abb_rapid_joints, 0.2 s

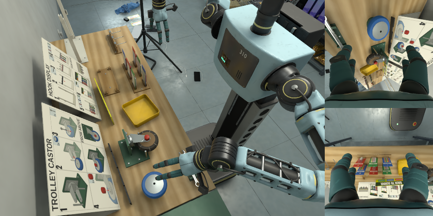R joints 37 137 -33 136 -55 74 103, 271 -389 1085, 0 0 -100, 0 100 0, 112, tips 19 -66 131, 19 66 131, -19 66 131, -19 -66 131. L joints 52 81 -54 127 79 -60 -140, 469 246 1004, 44 -31 -84, 89 0 46, 112, tips 19 66 131, 19 -66 131, -19 -66 131, -19 66 131. Torso joints 721. Base. Camera 596 440 1672, -23 -54 -81, -93 38 1
T_ROB_R: MoveAbsJ [36.7,137.0,-32.8,136.4,-54.7,73.6,103.3], vmax, fine, tool0;
T_ROB_R: g_MoveTo 111.7;
T_ROB_R: Set_thumb [18.6,-65.8,131.2];
T_ROB_R: Set_index [18.6,65.7,131.2];
T_ROB_R: Set_middle [-18.6,65.7,131.2];
T_ROB_R: Set_ring [-18.6,-65.7,131.2];
T_ROB_L: MoveAbsJ [51.8,81.1,-53.8,126.7,79.1,-59.9,-139.5], vmax, fine, tool0;
T_ROB_L: g_MoveTo 111.7;
T_ROB_L: Set_thumb [18.6,66.1,131.1];
T_ROB_L: Set_index [18.6,-66.0,131.1];
T_ROB_L: Set_middle [-18.6,-66.0,131.1];
T_ROB_L: Set_ring [-18.6,66.1,131.0];
Set_torso [721.5];
Set_base [0.0,0.0,0.0];

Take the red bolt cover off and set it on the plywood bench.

T_ROB_R: MoveAbsJ [36.6,136.9,-32.6,136.2,-54.7,73.7,103.4], vmax, fine, tool0;
T_ROB_L: MoveAbsJ [57.4,84.2,-57.9,124.9,94.4,-76.3,-142.1], vmax, fine, tool0;
T_ROB_L: Set_index [18.6,-66.1,131.0];
T_ROB_L: Set_middle [-18.6,-66.1,131.0];
T_ROB_L: Set_ring [-18.6,66.2,131.0];
Set_base [0.0,-0.1,0.0];
